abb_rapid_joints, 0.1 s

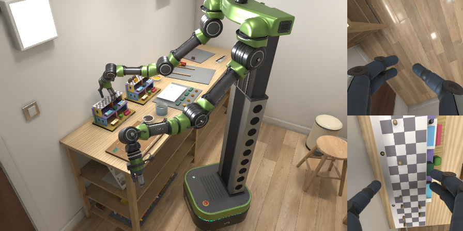R joints 10 42 51 -24 -62 -139, 745 -378 1003, -1 1 -100, -70 71 2, 80, tips 0 -49 145, 12 48 146, -12 48 146. L joints 14 42 58 -40 -96 -98, 675 440 1043, 0 0 -100, -19 98 0, 23, tips 0 21 146, 12 -20 147, -12 -20 146. Torso joints 758. Base. Camera 753 1237 2000, -23 -77 -59, -96 28 1
T_ROB_R: MoveAbsJ [10.1,42.2,51.2,-24.2,-62.0,-139.2], vmax, fine, tool0;
T_ROB_R: g_MoveTo 79.9;
T_ROB_R: Set_thumb [0.0,-48.9,145.1];
T_ROB_R: Set_index [11.5,48.1,146.5];
T_ROB_R: Set_middle [-11.5,48.2,146.4];
T_ROB_L: MoveAbsJ [13.9,41.8,58.2,-40.2,-95.7,-98.4], vmax, fine, tool0;
T_ROB_L: g_MoveTo 23.3;
T_ROB_L: Set_thumb [0.0,20.8,145.7];
T_ROB_L: Set_index [11.5,-19.6,146.8];
T_ROB_L: Set_middle [-11.5,-19.6,146.3];
Set_torso [758.5];
Set_base [0.0,0.0,0.0];

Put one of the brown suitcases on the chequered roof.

T_ROB_R: MoveAbsJ [10.6,41.4,59.3,-22.6,-68.6,-143.0], vmax, fine, tool0;
T_ROB_R: g_MoveTo 82.6;
T_ROB_R: Set_thumb [0.0,-50.4,145.0];
T_ROB_R: Set_index [11.5,49.1,146.4];
T_ROB_R: Set_middle [-11.5,49.2,146.4];
